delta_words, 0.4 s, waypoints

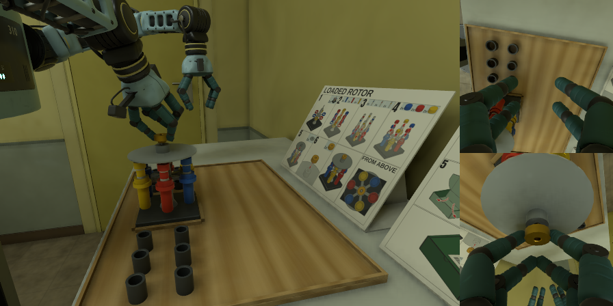R -141 103 547, 19 85 49, -93 0 36, 24, tips 18 -19 131, 19 21 131, -19 6 127, -19 -6 127. L -91 73 763, 0 100 0, 94 0 34, 44, tips 18 30 131, 19 -30 131, -19 -30 131, -19 30 131. Base. Camera 301, -1 28 96, 100 3 0

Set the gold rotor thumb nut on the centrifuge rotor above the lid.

R right 5 near 6 cw 37 close 15t501512496i500480493m500492496r500508496 L right 0t500500500i500500500m500500499r500500500
